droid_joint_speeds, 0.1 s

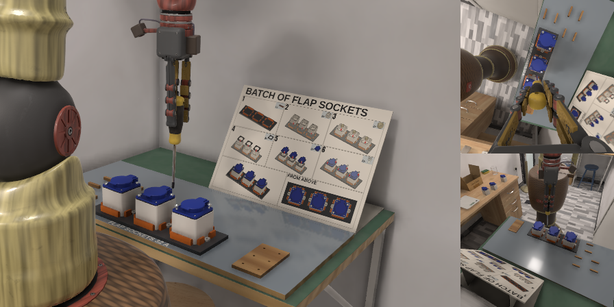R joints -22 7 29 92 0 52 91, 542 207 274, 0 0 -100, 93 36 0, 31. Torso joints 280. Camera -309 -507 559, 79 53 -31, 57 -82 5

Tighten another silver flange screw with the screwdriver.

[0.11, -0.30, 0.05, 0.29, 0.01, -0.07, -0.74, 0.84, 0.000]
